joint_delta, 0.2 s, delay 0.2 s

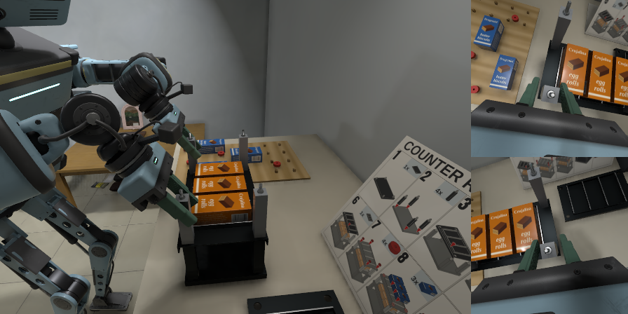R joints 107 54 -72 100 66 -73 37, 628 -290 1016, 56 10 -82, 17 -99 0, 40. L joints 116 1 -86 82 55 -94 88, 588 -50 1009, 56 10 -82, 18 -98 0, 41. Torso joints 420. Base. Camera 742 -624 1307, -8 87 -48, 100 8 -2

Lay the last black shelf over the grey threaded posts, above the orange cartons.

R574485533492568393498500 L526498527493520476481500 B500500500
